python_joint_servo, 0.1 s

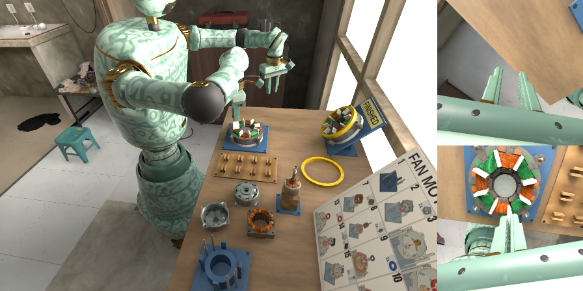R joints 111 29 -94 121 -118 104 36, 409 -83 108, 0 -1 -100, 38 -92 1, 4. L joints 91 35 -72 99 127 -129 -128, 532 161 100, 0 0 -100, -82 -57 0, 24. Torso joints 221. Base. Camera 534 -807 593, -20 74 -64, 98 21 -7
right.servo_j([1.939, 0.513, -1.649, 2.119, -2.053, 1.823, 0.634])
right.gripper.move(0.004)
left.servo_j([1.593, 0.603, -1.250, 1.725, 2.225, -2.244, -2.226])
left.gripper.move(0.024)
torso.move(0.221)
base.move(0.000, 0.000, 0.000)

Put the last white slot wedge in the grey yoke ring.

right.servo_j([1.932, 0.512, -1.654, 2.118, -2.060, 1.816, 0.635])
right.gripper.move(0.000)
